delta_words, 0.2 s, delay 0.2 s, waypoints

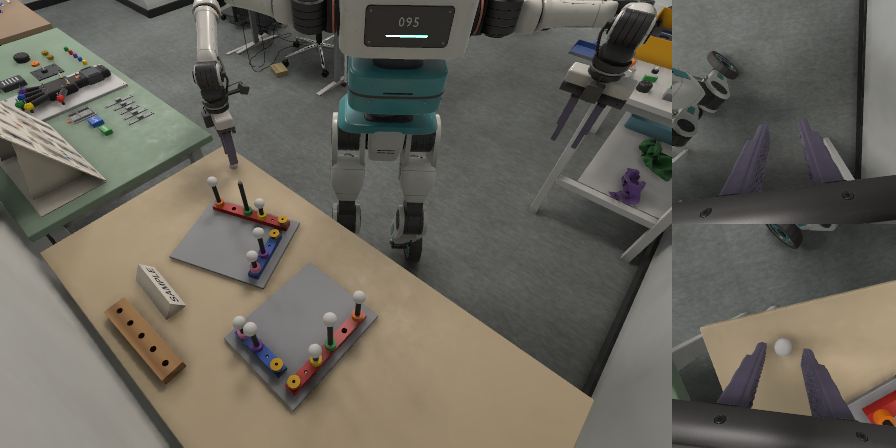R -320 752 890, 0 100 0, 44 0 -90, 45. L 565 576 746, 0 100 0, 78 0 -63, 37. Base. Camera 804, 0 77 63, 100 0 0

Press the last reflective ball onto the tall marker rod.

R left 1 down 22 L right 0 tipnear 1 B500500500
